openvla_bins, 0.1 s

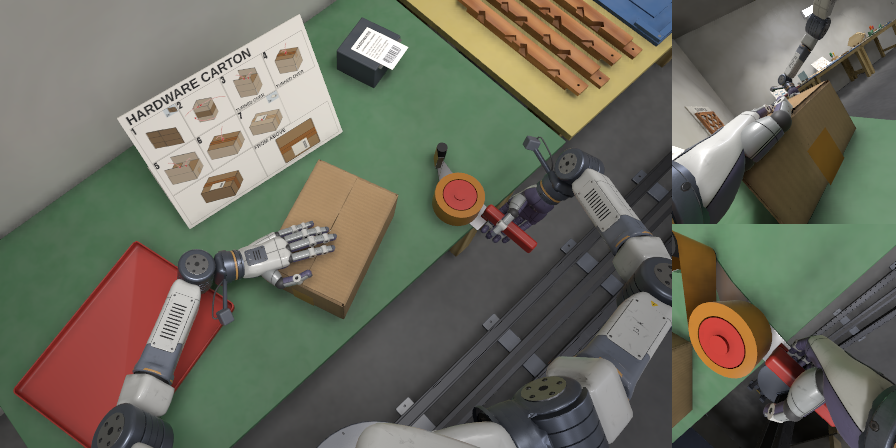R 339 14 1298, -72 69 5, 7 0 100, 75, tips 15 1 124, 21 92 125, 4 91 126, -13 92 121, -28 92 108. L -70 88 1238, 59 19 79, -74 51 43, 35, tips 63 -91 63, 26 -136 104, 4 -147 108, -16 -139 104, -38 -120 89. Base. Camera 2030, 0 -38 -93

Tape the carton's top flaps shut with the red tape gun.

123 133 128 128 128 128 200 128 128 128 128 128 128 128 128 128 128 128 128 128 128 128 128 128 128 128 128 128 88 128 128 128 128 128 128 128 128 128 128 128 128 128 128 128 128 128 128
